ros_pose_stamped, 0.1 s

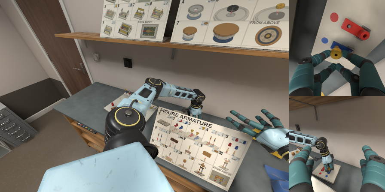R 566 206 337, 26 96 -8, 97 -26 0, 112, tips 19 -66 131, 19 66 131, -19 66 131, -19 -66 131. L 567 413 70, 19 -7 -98, 19 98 -3, 20, tips 18 17 130, 19 -20 131, -19 -7 131, -19 3 131. Base. Head 72 38. Camera 81 85 652, 23 75 -62, 95 -30 0
right_pose: {position: {x: 0.5665, y: 0.2059, z: 0.3370}, orientation: {x: -0.583, y: -0.446, z: -0.538, w: 0.414}}
right_gripper: {position: 0.1117}
right_thumb: {thumb_x: 0.0186, thumb_y: -0.0660, thumb_z: 0.1311}
right_index: {index_x: 0.0186, index_y: 0.0659, index_z: 0.1311}
right_middle: {middle_x: -0.0186, middle_y: 0.0658, middle_z: 0.1312}
right_ring: {ring_x: -0.0186, ring_y: -0.0659, ring_z: 0.1311}
left_pose: {position: {x: 0.5675, y: 0.4131, z: 0.0699}, orientation: {x: 0.096, y: 0.990, z: -0.024, w: 0.096}}
left_gripper: {position: 0.0201}
left_thumb: {thumb_x: 0.0183, thumb_y: 0.0165, thumb_z: 0.1300}
left_index: {index_x: 0.0186, index_y: -0.0198, index_z: 0.1307}
left_middle: {middle_x: -0.0186, middle_y: -0.0069, middle_z: 0.1308}
left_ring: {ring_x: -0.0186, ring_y: 0.0032, ring_z: 0.1307}
base: {forward: 0.0000, left: 0.0000, turn_left: 0.000}
head: {pan: 1.264, tilt: 0.668}

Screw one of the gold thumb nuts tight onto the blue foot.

right_pose: {position: {x: 0.5664, y: 0.2058, z: 0.3370}, orientation: {x: -0.583, y: -0.446, z: -0.538, w: 0.414}}
right_thumb: {thumb_x: 0.0186, thumb_y: -0.0658, thumb_z: 0.1312}
right_index: {index_x: 0.0186, index_y: 0.0657, index_z: 0.1312}
right_middle: {middle_x: -0.0186, middle_y: 0.0657, middle_z: 0.1312}
right_ring: {ring_x: -0.0186, ring_y: -0.0657, ring_z: 0.1312}
left_pose: {position: {x: 0.5637, y: 0.4035, z: 0.0701}, orientation: {x: 0.401, y: 0.910, z: -0.054, w: 0.088}}
left_gripper: {position: 0.0045}
left_thumb: {thumb_x: 0.0182, thumb_y: -0.0058, thumb_z: 0.1197}
left_index: {index_x: 0.0186, index_y: 0.0152, index_z: 0.1120}
left_middle: {middle_x: -0.0186, middle_y: 0.0252, middle_z: 0.1074}
left_ring: {ring_x: -0.0186, ring_y: -0.0295, ring_z: 0.1061}
base: {forward: 0.0002, left: 0.0000, turn_left: 0.000}
